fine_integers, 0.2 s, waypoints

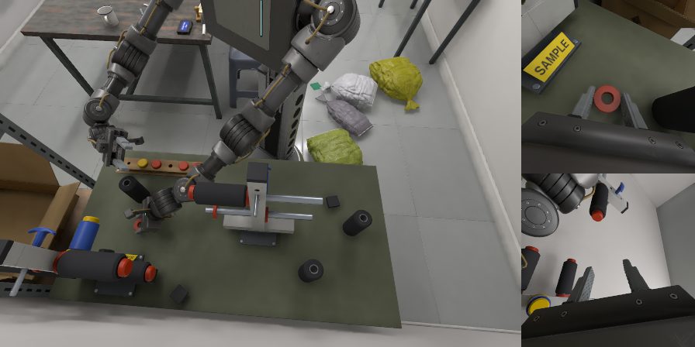R 622 -9 293, 4 92 39, -73 -24 64, 52. L 745 19 17, 55 -44 -71, -63 -77 -1, 46. Base. Camera 651 505 884, -35 -29 -89, -64 77 0
62227,-888,29288,-5343,13373,19779,5227,74489,1945,1695,25376,-9097,10464,4645,0,0,0

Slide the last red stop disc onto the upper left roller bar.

62216,-889,29299,-5347,13374,19777,5227,74496,1926,1654,25374,-9090,10460,3699,-1,0,-1
